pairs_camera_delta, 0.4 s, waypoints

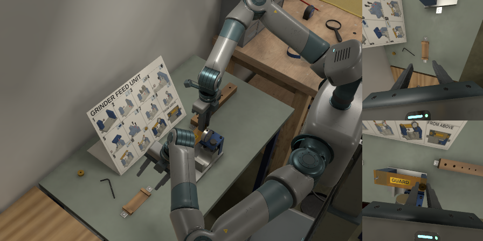R 90 20 1788, -4 65 76, 60 -59 54, 24. L -109 202 1537, -42 55 72, 79 61 1, 66. Camera 1487, 4 -65 -76

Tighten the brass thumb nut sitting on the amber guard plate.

R: position x=+1 y=+0 z=+0 rotation rx=-1.1 ry=+17.1 rz=+19.6 grip=-24 | L: position x=+0 y=+0 z=+0
